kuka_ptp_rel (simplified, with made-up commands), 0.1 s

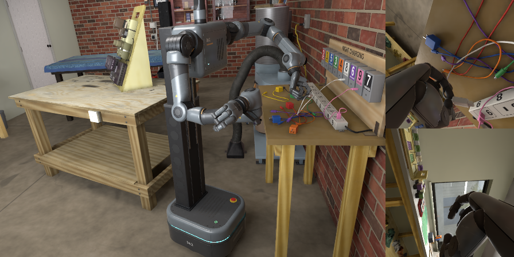R joints 2 13 0 99 -73 -105 33, 385 -487 1055, -59 -65 -49, 45 -76 47, 16, tips 17 24 107, 26 69 109, 6 44 75, -13 40 67. L joints 56 84 -81 109 -81 24 46, 544 195 992, 87 -14 -48, 46 60 66, 0, tips 16 -37 108, 24 -50 109, 6 -44 70, -13 -41 62. Torso joints 756. Base. Camera 843 -1241 1438, -54 75 -39, 83 56 -8

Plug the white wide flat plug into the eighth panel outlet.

R: PTP_REL {A1 0.03, A2 0.00, A3 -0.01, A4 -0.05, A5 0.00, A6 -0.01, A7 0.00}
L: PTP_REL {A1 -3.10, A2 0.80, A3 1.16, A4 0.70, A5 3.29, A6 -5.36, A7 0.62}
